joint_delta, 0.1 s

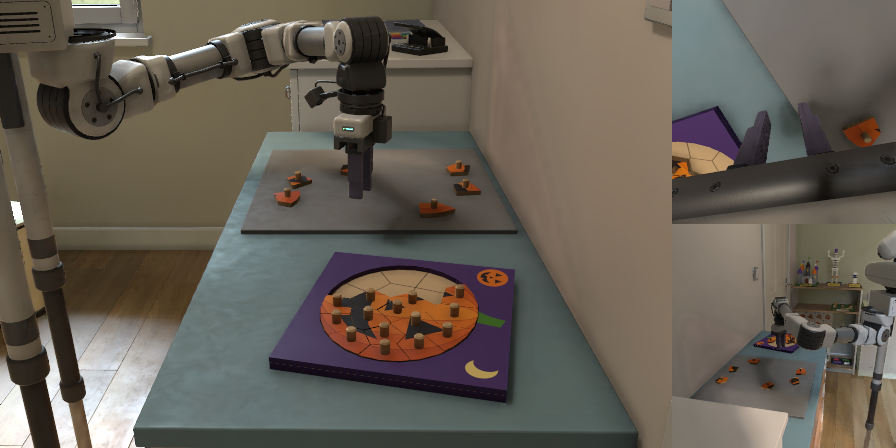R joints -33 96 79 113 80 97 135, 648 -180 862, -1 0 -100, 59 81 0, 32. Torso joints 506. Base. Camera 342 -1174 1229, 24 89 -38, 96 -26 -1

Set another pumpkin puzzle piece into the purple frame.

R414492486551491509526500 B500500500
